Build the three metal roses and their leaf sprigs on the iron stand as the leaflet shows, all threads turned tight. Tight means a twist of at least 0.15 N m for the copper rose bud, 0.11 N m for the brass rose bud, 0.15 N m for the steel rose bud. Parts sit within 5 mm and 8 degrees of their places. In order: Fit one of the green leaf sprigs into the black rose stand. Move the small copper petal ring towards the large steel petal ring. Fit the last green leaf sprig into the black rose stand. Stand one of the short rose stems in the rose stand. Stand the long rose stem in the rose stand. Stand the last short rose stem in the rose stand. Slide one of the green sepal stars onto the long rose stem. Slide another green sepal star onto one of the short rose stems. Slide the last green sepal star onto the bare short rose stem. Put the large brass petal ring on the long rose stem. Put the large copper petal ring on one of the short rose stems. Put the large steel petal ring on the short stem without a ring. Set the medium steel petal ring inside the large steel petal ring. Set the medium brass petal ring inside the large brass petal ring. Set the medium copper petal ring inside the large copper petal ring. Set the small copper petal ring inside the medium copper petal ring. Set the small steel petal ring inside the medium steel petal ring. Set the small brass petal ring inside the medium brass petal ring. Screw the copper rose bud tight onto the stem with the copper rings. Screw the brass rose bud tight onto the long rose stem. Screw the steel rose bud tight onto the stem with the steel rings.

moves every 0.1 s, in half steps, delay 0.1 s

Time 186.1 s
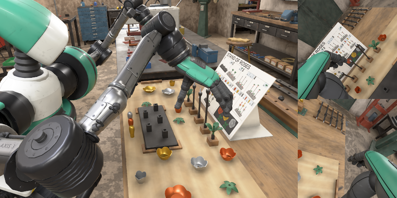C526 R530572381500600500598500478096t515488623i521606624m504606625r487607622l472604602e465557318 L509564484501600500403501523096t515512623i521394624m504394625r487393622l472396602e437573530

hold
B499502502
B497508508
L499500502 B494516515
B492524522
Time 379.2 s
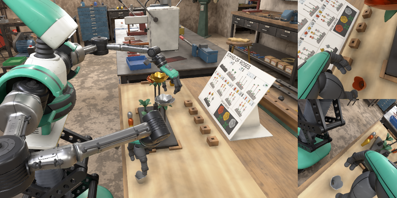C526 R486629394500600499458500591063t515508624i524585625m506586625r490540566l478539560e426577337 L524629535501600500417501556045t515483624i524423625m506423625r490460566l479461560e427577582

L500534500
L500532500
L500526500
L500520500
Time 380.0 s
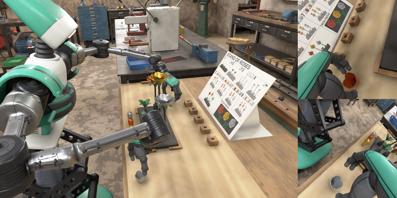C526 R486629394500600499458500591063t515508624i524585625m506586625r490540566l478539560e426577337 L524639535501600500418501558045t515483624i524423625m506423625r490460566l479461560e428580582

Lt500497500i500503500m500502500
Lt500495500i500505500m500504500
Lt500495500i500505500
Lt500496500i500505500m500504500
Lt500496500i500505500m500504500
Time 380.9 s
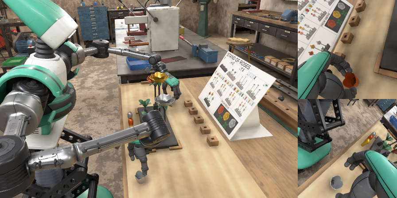C526 R486629394500600499458500591063t515508624i524585625m506586625r490540566l478539560e426577337 L524639535501600500418501558032t515477624i524430625m506429625r490460565l479461559e428580582

Li499504500m500502500r500500497l501500497
L498498500r500500497
L498490500r500500497l501500498
L500478500t500495499i500504499m500502500l500500498
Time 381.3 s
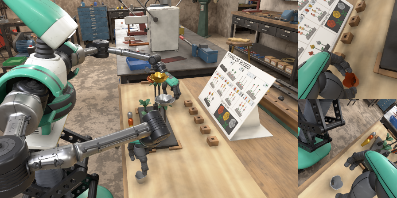C526 R486629394500600499458500591063t515508624i524585625m506586625r490540566l478539560e426577337 L524638535501600500418501558032t515477624i523430626m506430625r490460562l479461556e427580582

L500464500500496500500r500499498
L500456498500490500500
L500450496500486500500l500499499
L503444492500484500500e498474502
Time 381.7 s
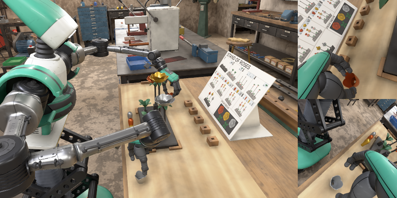C526 R486629395500600499458500591063t515508624i524585625m506586625r490540566l478539560e426577337 L524630535501600500415501553031t515477624i524431625m506430625r490459560l479460555e427578582

L506434487500482500500
L506428479500480500500
L505422470500476502500
L504416464500474500500
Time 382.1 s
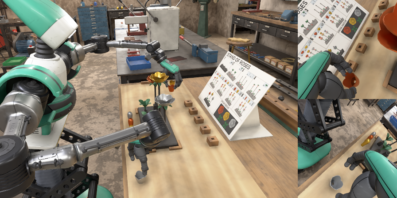C526 R486629395500600499458500591063t515508624i524585625m506586625r490540566l478539560e426577337 L525616531501600499408501540031t515477624i524431625m506430625r490459560l478460554e428572582

L503412456500472500500
L498410449500470500500e526458479
L490412445500470500500e525452477
L480416445500470500500
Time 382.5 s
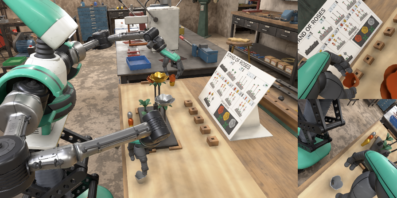C526 R486629395500600499458500591063t515508624i524585625m506586625r490540566l478539560e426577337 L524598521501600499402501520031t515477624i524431625m506430625r490459560l478460554e433564578

L467426450500472500500
L458438459500476500500
L451452466500478502500
L448464476500480502500
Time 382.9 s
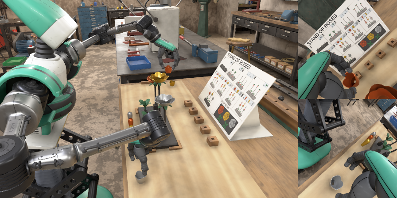C526 R486629394500600499458500591063t515508624i524585625m506586625r490540566l478539560e426577337 L517584512501600499400501502031t515477624i524431625m506430625r490459560l478460554e435557575

L447480484502482500500
L451496491502484500500
L462514496500486502500
L476526499500490502500e491498505
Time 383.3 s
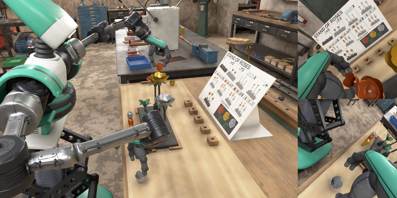C526 R486629394500600499458500591063t515508624i524585625m506586625r490540566l478539560e426577337 L507583509501600500401501490031t515477624i524431625m506430625r490459560l478460554e434556575

L488522501500494502500
hold
hold
Lt502495500m500502499r500499499
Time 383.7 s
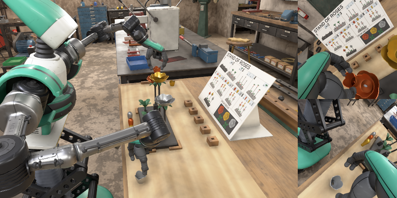C526 R486629394500600499458500591063t515508624i524585625m506586625r490540566l478539560e426577337 L505586510501600499401501487031t515477624i524431625m506430625r490459560l478460554e433555576

hold
L491500491502504498500
L482500482503506494500
L482504480503506494500
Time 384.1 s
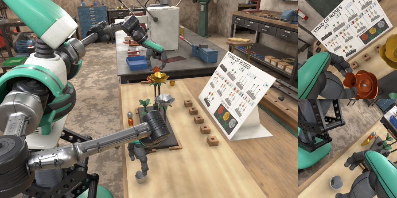C526 R486629395500600499458500591063t515508624i524585625m506586625r490540566l478539560e426577337 L504586508502600501401502489031t516477625i524431625m506431625r490458559l478460554e433555576

L487506487502504496500
L493512493t500494499
L498516498
L500516500
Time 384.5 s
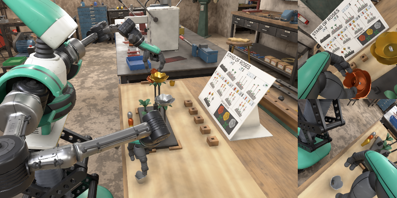C526 R486629394500600499458500591063t515508624i524585625m506586625r490540566l478539560e426577337 L502588506504600502400504491031t516477625i524431625m506431625r490458559l478460554e433556576

L500516500
L500516500
L500514500
L500508500
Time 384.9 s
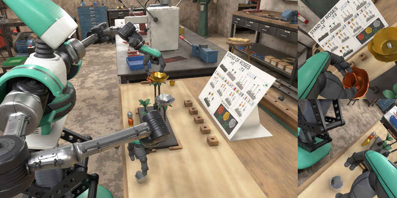C526 R486629394500600499458500591063t515508624i524585625m506586625r490540566l478539560e426577337 L502592506504600502401504491031t516477625i524431625m506431625r490458559l478460554e433557576

hold
hold
Lt499495499
hold
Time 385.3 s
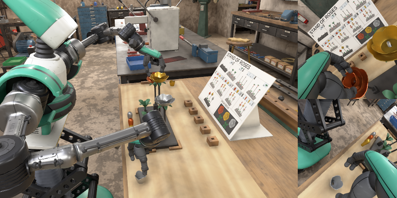C526 R486629394500600499458500591063t515508624i524585625m506586625r490540566l478539560e426577337 L502592506504600502400504491031t515477625i524431625m506431625r490458559l478460554e433558576

L500502502
L500504502
L498504500
hold
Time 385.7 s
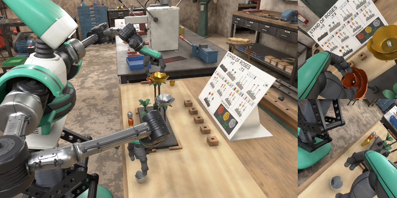C526 R486629394500600499458500591063t515508624i524585625m506586625r490540566l478539560e426577337 L502593506504600502401504491031t514477625i524431625m506431625r490458559l478460554e433558577

L500502500
hold
R500500500500498500500t500503500i500497500m500497500 Lt501496500i499503500
R500506500500486500500t500506500i500495500m500495500 Lt500499500i500501500m500501500
R502514502500476500500i500495500m500495500 Lt500501500i500499500m500499500
R502520502500472500500t500505500i500495500m500495500 Lt500502500i500499500m500498500
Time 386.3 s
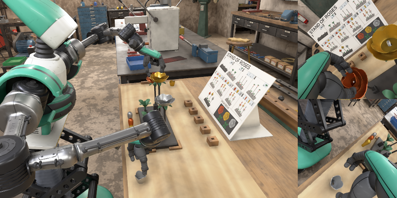C526 R486630395500600500452500588055t515512624i524581625m506582625r490540566l478539560e428578338 L502593506504600502401504491031t514477625i524431626m506431624r490458559l478460554e433558576

R502522500500476500500i500498500m500499500 L500498500t500502500i500498500m500497500
R502526498t501513499i499493500m500494499r500500498l501500498 L500482500t500503500i500497500m500496501
R500528500500496500500t500501500i500499500m500499500r499500500l501500500 L500464502t500506500i500495500m500494501r500500501l500500501
R500526500t501509499i499494499m500494499r500500499l500500499 L503456510m500496501r500500502l500500502
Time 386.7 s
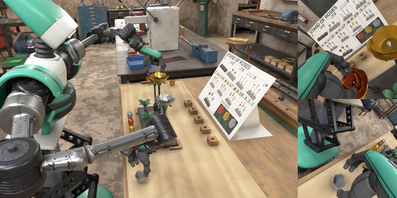C526 R487635395500600500441500581041t515521624i523575625m506577625r490540565l479539559e431580339 L502591506504600502400504491037t514479625i524427626m506427625r490458559l478460554e433557576

R500522500t500495501i500502500m500501501r500500501l500500501 L508462523t501502500m500498500r500499503
R500518500 L513480544r499500503l500500502
R500514502 L519498562498498500500
Rt500498500 L525516579498496502500r500500502l500500502e465518524
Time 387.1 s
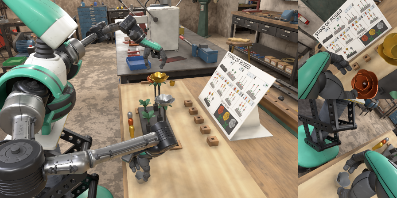C526 R487639395500600500441500581045t515517625i523576625m506577626r490540566l479539560e432581339 L504585512504600502401504491043t515482624i524424626m506424625r490458562l478460557e429558579

R500502500e502494500 L530528590r500500502e461520528
L532538596500498500500
L531542598500498500500r500501501l501500501
L531548598500496500500r500501501
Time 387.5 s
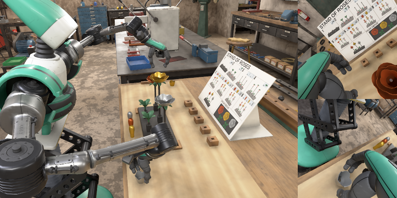C526 R487640395500600500441500581046t515516625i523577625m506577626r490540566l479539560e432580339 L510591531503600501401503489043t515482625i524424626m506424625r490458564l478460558e421563584

L532550596500496500500l501501501
L532552596r500501501
L532552596500498500500
L532552596500496500500
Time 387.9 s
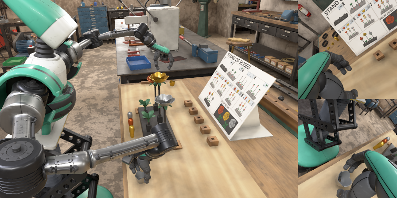C526 R487640395500600500441500581046t515516625i523577625m506577626r490540566l479539560e432580339 L517601551502600501401502487043t515482625i524424626m506424625r490460566l479461559e416568587

L532552594500496500500e494510503
L532552594500496500500e496506502
L532552592
L530554592500496500500
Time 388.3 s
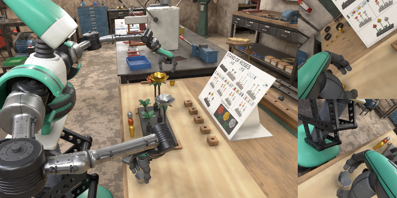C526 R487640395500600500441500581046t515516625i523577625m506577626r490540566l479539560e432580339 L523612571501600500401501484043t515482625i524424626m506424625r490460566l479461559e416570587

L529554588
L527548579
L525540567500498498500
L518530552
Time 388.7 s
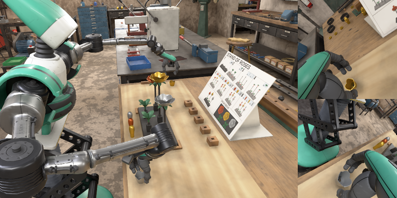C526 R487640395500600500441500581046t515516625i523577625m506577626r490540566l479539560e432580339 L529623589501600500401501483043t515482625i524424626m506424625r490460566l479461559e420573585

L514522540500498500500
L508512521
L503504506
L500500500
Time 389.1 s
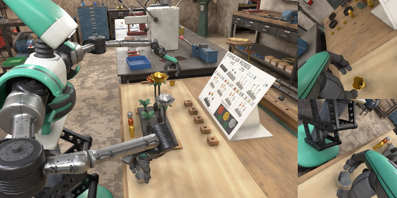C526 R487640395500600500441500581046t515516625i523577625m506577626r490540566l479539560e432580339 L531627596501600500402501482043t515482625i524424626m506424625r490460566l479461559e423575584

hold
hold
R498500502
R496500504
hold
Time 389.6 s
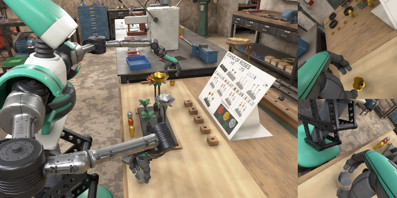C526 R487640395500600500441500581046t515516625i523577625m506577626r490540566l479539560e432580339 L531627596501600500402501482043t515482625i524424626m506424625r490460566l479461559e423575584

R498498500
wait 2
Rt500504500i500497500m500497500
Rt500506500i500495500m500495500
Rt500506500i500495500m500494500
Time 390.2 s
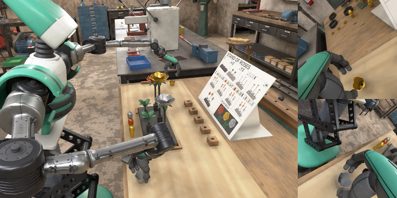C526 R486640395500600500441500581043t515518625i523575625m506576626r490540566l479539560e432580339 L531627596501600500402501482043t515482625i524424626m506424625r490460566l479461559e423575584

Rt500505500i500495500m500494500
Rt500501500i500499500m500499500
Rt500506499i500497500m500497499r500500499l500500499
Rr500500497l500500497
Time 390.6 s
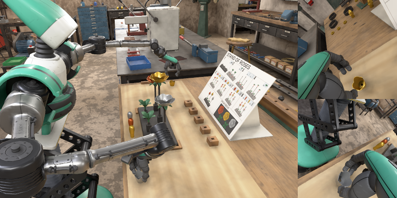C526 R486640395500600500441500581033t515523625i523571625m506570626r490540566l479539560e432580339 L531627596501600500402501482043t515482625i524424626m506424625r490460566l479461559e423575584

Rt500506498i500496499m500497499l501500497
R500498500t500506499m500497499r500500497
R500488500r500500497l501501498
R500476500l500500498
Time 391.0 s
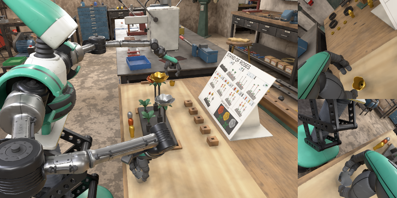C526 R486640395500600500441500581030t515525624i524570625m506569625r490540562l479539557e432580339 L531627596501600500402501482043t515482625i524424626m506424625r490460566l479461559e423575584

R498466502500504500500r500501498l500501498
R500458502500508500500
R502446504500510500500
R505438509500512500500
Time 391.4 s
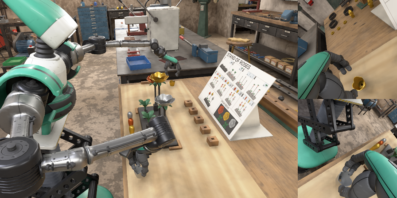C526 R487632395500600500444500583030t515525624i524570625m506569625r490541560l479540554e430579338 L531627596501600500402501482043t515482625i524424626m506424625r490460566l479461559e423575584

R508432517500514500500
R511428523500516500500t501506499r499501499l500500499
R516422534500516500500
R523418543500516502500
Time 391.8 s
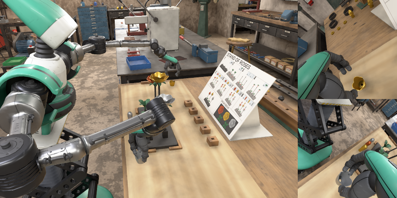C526 R489618399500600499453501588030t515525624i524570625m506569625r490541559l479541554e432577339 L531627596501600500402501482043t515482625i524424626m506424625r490460566l479461559e423575584

R528418553500516502500
R533422562500514500500e557492526
R536426570500514500500e566488536
R540430575500512500500e570486542
